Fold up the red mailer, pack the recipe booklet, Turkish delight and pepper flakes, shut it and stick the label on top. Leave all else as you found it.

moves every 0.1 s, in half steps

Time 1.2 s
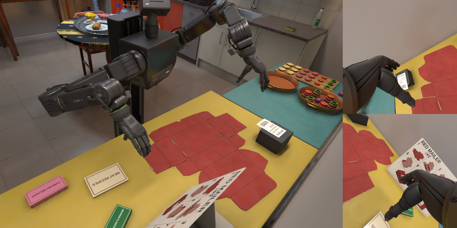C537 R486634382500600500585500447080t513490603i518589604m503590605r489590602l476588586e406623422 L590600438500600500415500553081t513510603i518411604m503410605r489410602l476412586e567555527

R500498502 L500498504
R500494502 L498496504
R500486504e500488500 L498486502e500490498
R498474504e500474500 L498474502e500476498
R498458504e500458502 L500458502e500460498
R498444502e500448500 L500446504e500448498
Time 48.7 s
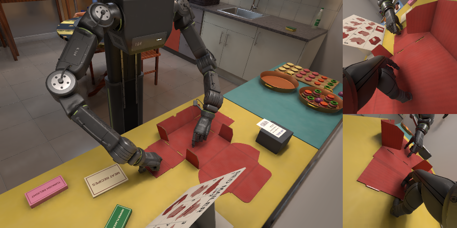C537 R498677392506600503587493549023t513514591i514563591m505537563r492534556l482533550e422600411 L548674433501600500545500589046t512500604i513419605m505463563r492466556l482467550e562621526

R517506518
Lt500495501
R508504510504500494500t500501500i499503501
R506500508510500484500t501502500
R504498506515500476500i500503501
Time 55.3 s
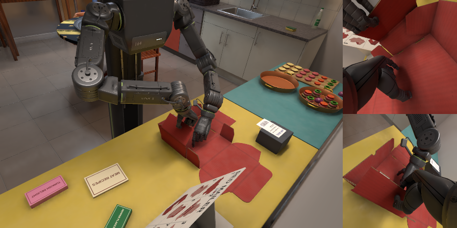C537 R529648424485598487578520560002t513524594i517538590m505539553r491540551l482535543e446591404 L548674434501600500545499589043t513497604i512419604m505463563r492466556l482467550e562621526

Lt503495501
hold
Lt502496501
hold
R502508498t503520488i503489490m500499500 Li501500500
R494508496506506498500t501506497i501496497m500500501 Lt502497500
R488506494506508496500t500499500i500501500
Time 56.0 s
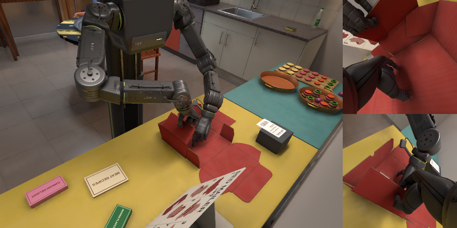C537 R530647425485598487578520559002t513524594i517538591m505540553r491539551l482535543e448591405 L548674434501600501545499589043t513497604i513419604m505463563r492466556l482467550e562621526

R480504493508512496500t500498500e466498495 Lt501497500
R478498493508512494500t501498500i500501500e464494493 Lt500497501
R474496493506514494500t501497499i500501500
R474490491506512492500t502497498i499509501m500499502r500499501l500500501 L500518504t499496501
R471474483510510488500t501494498i498515501r500498502l500499503 L500508504i499499500
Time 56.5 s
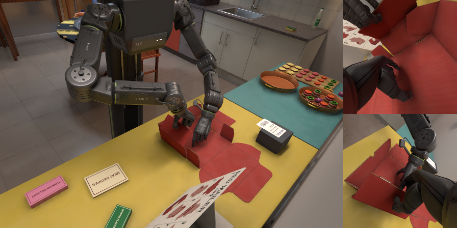C537 R526648423487599491583515554007t513521594i517540591m505540554r491539551l482535543e440590404 L548674434501600500545499589044t514498604i513420605m505463563r492466556l482467550e562621526

R471458477513508482500t500490497i497519500m500498504r500496503l500498505 L500492506t499496501
R478450485513512480500t498486497i497517499m500499504r500498502 L504468508
R492450500509518482500t499493498m500499504 L508438510t498498500
R511456526506530488500t499498500m500499504r500499501 L512410516t499504500
R525464539504536494500t501503499i500502500m500499504l501500501 L515404520t500507499
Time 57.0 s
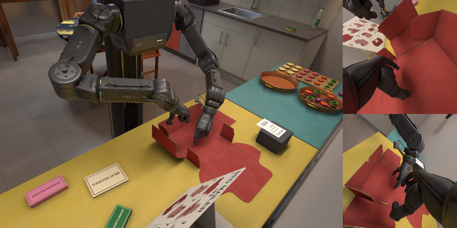C537 R523639421499600499589501545029t513509591i513564591m505537560r491536554l482533548e430588403 L549667435500600500545500589041t512495605i512419605m505463563r492466556l482467550e565620529

R525478537502530498500t501505500 L513430518t500507499
Rt502505500l501500501 L508460510
Rt501503500r500499501l500500501
Rt500502500l500500501
Rl500500501 L498498502
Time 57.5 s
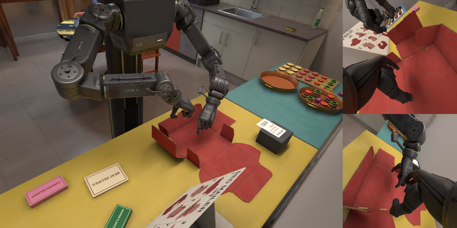C537 R526636426500600500594500533023t514514591i514564591m505537563r491534555l482532549e432588403 L551658436500600500545500589048t512502604i512419605m505463563r492466556l482467550e568617530

Rl500500501
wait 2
R498500504
hold
R496498504
hold
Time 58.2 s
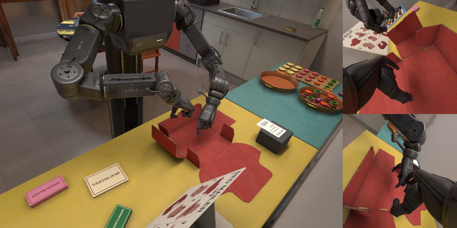C537 R526636426500600500594500533023t514515591i514564591m505537563r491534555l482532550e432589403 L551658436500600500545500589048t512502604i512419605m505463563r492466556l482467550e568617530

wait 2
Ri500500501
Rt500498503i500503505m500500504r500500501
Rt501491510i500512512m499503519r500499513l501498505
Rt500482513i502520512m498523537r499510535l501502524
Rt501478510i503518508m498543538r498541545l497523540
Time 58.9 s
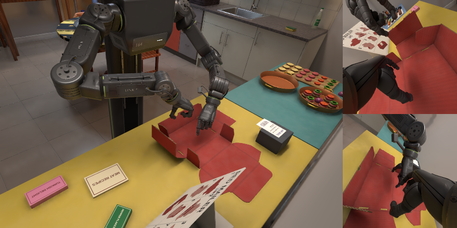C537 R526636426500600500594500533032t514510597i513572600m505537574r491532562l482531553e431588403 L551658436500600500545500589048t512502604i512419605m505463563r492466556l482467550e568617530

Rt500483503i504510502m499550523r498555533l494548534
Rt499491500i503505500m500531507r499547513l493549515
Rt498496499m500517500r500520500l495536497
Rr500509499l500513495
Rl501507497
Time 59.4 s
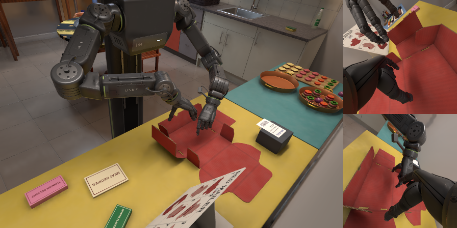C537 R526636426500600500594500533080t513490603i518587605m503587606r489586603l475582589e431588403 L551658436500600500545500589048t512502604i512419605m505463563r492466556l482467550e568617530

Rl501505497
Rt500508502i500497501m500497500r500496500l500498501 L500492508t500499498i500504496
Ri500495501m500495500l500498501 L499466534496502502500t500494494i500509490
Rt500507501l500498501 L500442564490504506500t501489487i501512487
Ri500497500m500496500r500496500l500498501 L497432596478506515500t501489488i501510490
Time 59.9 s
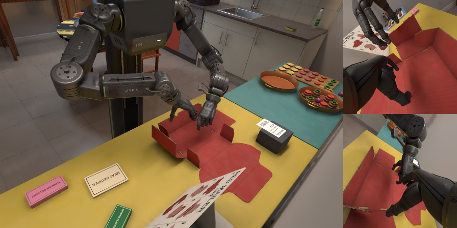C537 R526636426500600500594500533077t513496605i518583606m503586605r489586603l476584588e431588403 L551655439500600499546501589041t512498601i512426599m505463563r492466556l482467550e570617534

R504504508i500498500m500496500r500496500 L492436616469510521500t501490492i501503495
R519522521500504500500t500504501m500499500 L486450630459512527500t499497497i500503499
R533542535500508500500t501518501i500492501m500495500 L482464637453516529500t500497500i500501500
R543560545500510500500t500503501i500501500m500499500 L480480639451516534500t500494499i501508499m500500498r500500499
R545570547500510500500t500512500i500495501m500496500 L482494639449516534500t500498500i500502500m500500499
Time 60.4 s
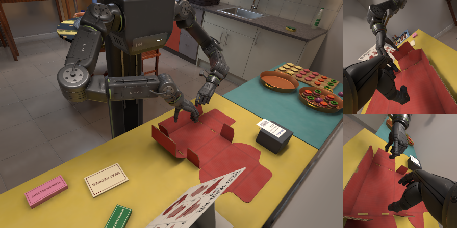C537 R530642430500600501595500530058t513508606i518577606m503581605r489582603l476582589e436592404 L548644463481595473550533580024t513486591i513435591m505463563r492466556l482467550e572612566

R541578543498510498500t500490499i500504499m500501500 L484512637449516534500t500493499i501508498m500500499e436472646
R537582541498510498500i500502499 L486532628449514532500t500501500i499498500m500500501e414498617
R531586535498508498500m500501500 L493560608459510525500
R527590527500506500500 L501584582469506519500i499496501
R519594521500504500500 L511598548
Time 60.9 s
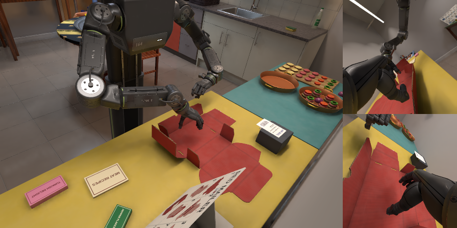C537 R537658437500600500597500525070t513499605i518581605m503581605r489582603l476582589e444603410 L545651486460577450548564561022t513484590i513436591m505463563r492466555l482467550e557611588

R512594514 L521596519t500501500
R506578508 L534566495
R500560504 L541534481
R498548504 L545508471
R496538502e506508510 L543498465
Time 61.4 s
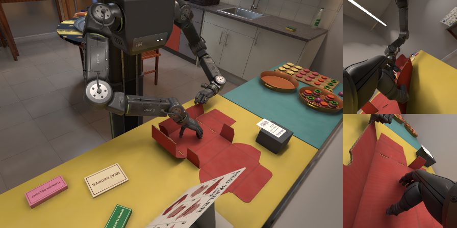C537 R539673439499600500597501524070t513498605i518581605m503581605r489582603l476582589e447609415 L552663486458574447546567558023t513485590i513436591m505463563r492466555l482467550e554618582

R498526500 L539492459
L533490453502500498500e529506455
L524488443504500498500
Rt500500499 L512486434506500496500
Rm500502502 L496484426508498494500
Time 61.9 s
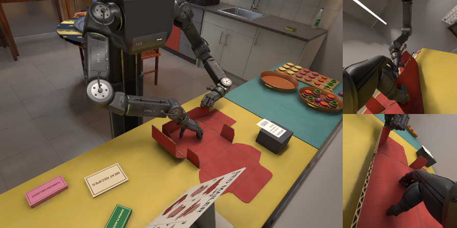C537 R540674439501600500597499524070t513497605i518581605m503579604r489582603l476582589e448609415 L557662477459575449547566559024t514486590i513436591m505463563r492466555l482467550e559620573

L478484425508498494500
Rt500502500m500503502 L456486433506500494500
L438488448504500496500t499499500
Rt499502501 L425494468
Rm500504502 L419500484
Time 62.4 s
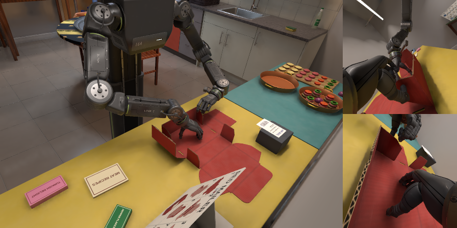C537 R540674439501600500597499524071t513497604i518581605m504580604r489582603l476582589e448609415 L550659465462579452549562562024t513486590i513436591m505463563r492466555l482467550e559622567

Rt499502501 L422508500e480506517
Rt499503501 L434512510
R494520500m500505502 L454510511
L482504505t501499500
L514488494
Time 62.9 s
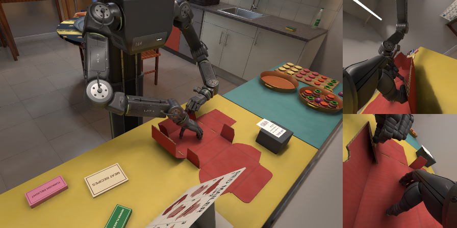C537 R540674439501600500597499523070t513498605i518581605m504580605r489582603l476582589e448609415 L538661466462579452549562562023t512485590i513436591m505463563r492466555l482467550e556623570

Rt499502500 L544472487
Rm500505502 L566458488t502500500
L576448492
L576438496502500498500
Rm499506502 L574434494506500494500t500501500
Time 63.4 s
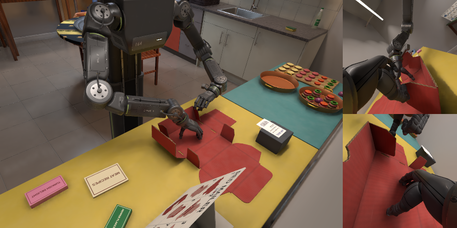C537 R540674439502600500597499523070t513498605i518581605m504580605r489582603l476582589e448609415 L549653464462579452549561562023t514485590i513436591m505463563r492466555l482467550e562620568

L575436480512502488500
L581444462517504479500
Rt499502500 L592460441529506469500t499500500
Rm500507502 L602476427539508459500
L610492419545508451500
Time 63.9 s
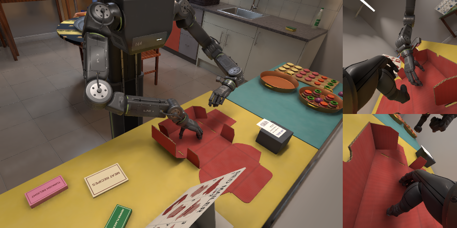C537 R540673439502600500597498523070t513498604i518581605m503580605r489582603l476582589e448609415 L565644457473590465559544567023t513486590i513436591m505463563r492466555l482467550e574612557

Rm500507501 L609510417546508449500
L600538425539506455500
L582558437531504465500
Rm500508501 L555552460519502477500
hold
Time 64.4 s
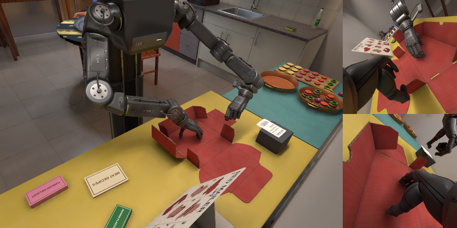C537 R540674439502600500597498523070t513498604i518581605m504580605r489582603l476582589e448609415 L584651444498599489570510571023t513486590i513436591m505463563r492466555l482467550e579605532

Rt498503500m499508501
L502506498
Rm499508501
hold
Li500500501
Lt500502504i500497505m500500504r500500502
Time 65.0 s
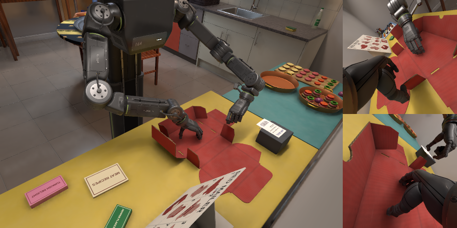C537 R540674439502600500597498523070t513498604i518581605m503581605r489582603l476582589e448609415 L586652443500600490570507571023t513486590i513436591m505463563r492466555l482467550e579605531

Rt498502501 Lt501508511i501489512m499497519r500501513l501502506
Lt501518513i502480512m498478536r498487537l500499524
Rm499508501 Lt500522509i503482508m499457538r497464545l497477540
Lt499517503i504489502m499450524r496443533l493448531
Rm500509501 Li503495500m500470509r500458513l494448514
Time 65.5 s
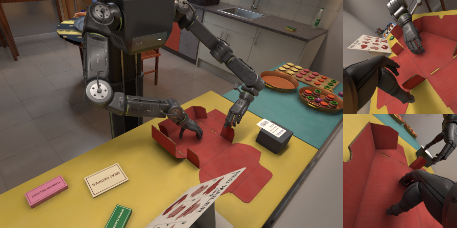C537 R540673439501600500597499523070t513498605i518581605m503580605r489582603l476582589e448609415 L586652443500600490570507571074t514507604i516414605m504427606r489437603l480448589e579605531

Lt499503499i502497499m500483499r501477501l497469499
Lm500494499r501491498l500488496
Ll500494497
hold
hold
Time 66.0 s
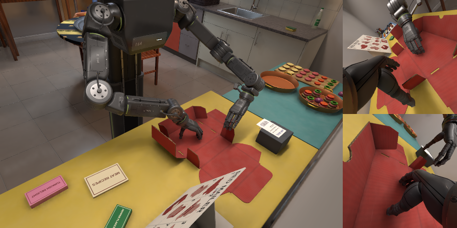C537 R540673439501600500597499523070t513498605i518581605m504580605r489582603l476582589e448609415 L586652443500600490570507571081t513510603i518411604m503411605r489411602l477414587e579605531

Rm499510501
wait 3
Rt498501500
hold
Rm499510500
Rt498501499
hold
hold
Rm499510501
Lt500490502i500509502m500505500r500505500l500504502
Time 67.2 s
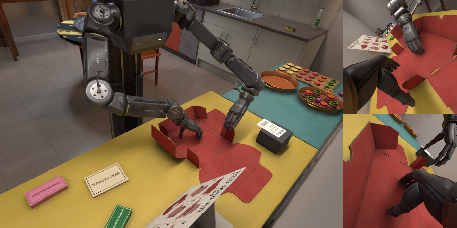C537 R539674439501600500597499523070t513498604i518581605m503581605r489582603l476582589e448609415 L585652443500600490570507571081t512510603i518411604m503411605r489410602l476412586e579605531

L502502498t500484502i500515502m500510500r500511500l500508504
Rt498501501 L504504498498502502500t500484501i500515501m500512500r500512500l500508504
Lt500489500i500511500m500512500r500512500
L504504498t500491500i500509500m500512500r500512500l501507503
L502504498t500495500i500509500m500512500r500512500l501511502
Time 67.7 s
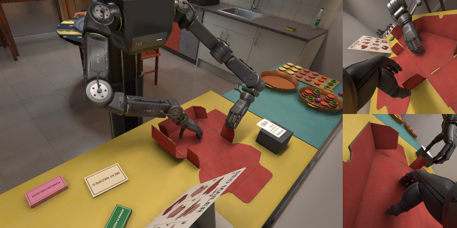C537 R540674439501600500597499523070t513498605i518581605m503581605r489582603l476582589e448609415 L586653443499599490571508570052t513492605i518429606m504426605r489426602l476421590e579605530

L502504498498500502500t500493500i500504500m500507500r500505500
Rt498500500m500511501 L502504498t500496500i500504500m500505500r500505500l500505500
L502506498498502502500m500503500l499504500
L502504498498502502500t501493499i500507499m500503499
L502510498t500500499i500501500m500501500l500501500
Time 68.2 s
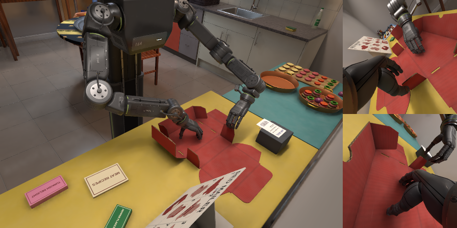C537 R540673439501600500597499523070t513498605i518581605m503580605r489582603l476582589e448609415 L586654442498599489571509570037t513485605i518436606m504435605r490435602l477433592e578605529

L502522496t500500499l500501500
L500536496t500502500
L500544494i500499500
L500540496
Rt498500499m499512500 L500528496
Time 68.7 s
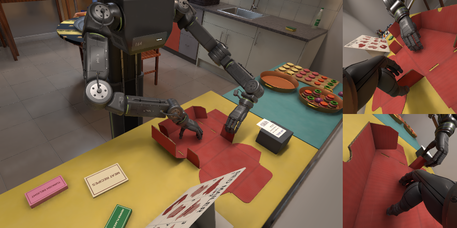C537 R540673439501600500597499523070t513498605i518581605m504580605r489582603l476582589e448609415 L586660442498599488571510570037t513485604i518436606m504435605r490435602l476433592e576607527

L500514498
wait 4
Rt498499500
L502502500
L504502498
hold
Rt498499501
